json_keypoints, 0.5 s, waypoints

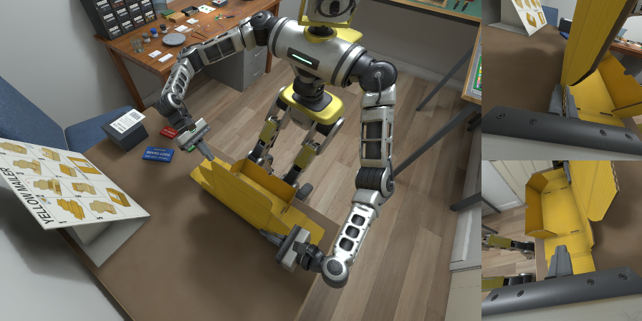R 494 -47 97, -8 69 -72, 99 12 0, 0. L 534 239 34, 11 -93 -34, -99 -12 1, 3. Base. Camera 724 314 691, -41 -39 -83, -70 72 1
{"right": {"points": [504.2, -130.2, 183.5, 484.1, -48.4, 97.5, 504.0, -46.1, 97.4]}, "left": {"points": [520.7, 350.8, 75.0, 522.4, 237.4, 34.4, 544.8, 240.0, 34.2]}, "base": [0.0, 0.0, 0.000]}

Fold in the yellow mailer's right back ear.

{"right": {"points": [592.4, -148.7, 149.0, 570.4, -53.4, 78.7, 590.3, -50.9, 78.8]}, "left": {"points": [520.0, 351.1, 74.9, 523.6, 238.1, 33.4, 543.4, 240.5, 33.3]}}
